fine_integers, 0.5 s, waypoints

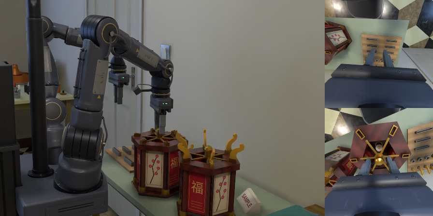R 383 -104 235, 0 0 -100, 19 98 0, 48. L 345 201 285, 0 0 -100, 1 100 0, 25. Base. Camera -312 -1381 642, 47 85 -22, 88 -48 2
38290,-10429,23498,-3019,-31246,-23,4796,34540,20084,28465,-128,-31380,29,2452,0,0,0

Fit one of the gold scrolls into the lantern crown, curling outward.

36659,-18939,29973,-2401,-31366,-1090,4796,46946,15973,23620,-133,-31404,31,2617,-5,-9,-2
